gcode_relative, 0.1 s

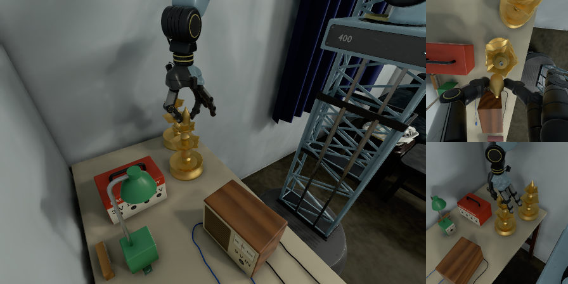R 534 -335 1050, 0 0 -100, -100 4 0, 25, tips 0 -26 175, 30 108 170, 0 22 178, -30 95 176. Camera 862 206 1415, -51 -61 -61, -78 62 4

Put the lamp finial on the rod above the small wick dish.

G91 G1 X-3.1 Y-8.7 Z-1.4 A0.0 B0.0 C0.0 S10.4
